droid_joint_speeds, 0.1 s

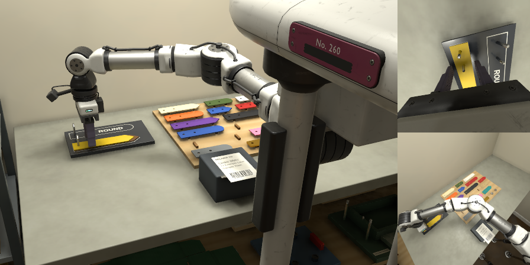R joints 1 96 -96 65 98 -88 -25, 789 337 40, -1 0 -100, 100 -3 -1, 50. Torso joints 615. Base. Camera -343 493 620, 82 -35 -45, -39 -92 1

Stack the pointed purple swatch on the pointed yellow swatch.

[0.13, 0.28, -0.06, 0.11, 0.27, -0.05, -0.04, 0.55, -0.005, 0.000, 0.000, 0.00]
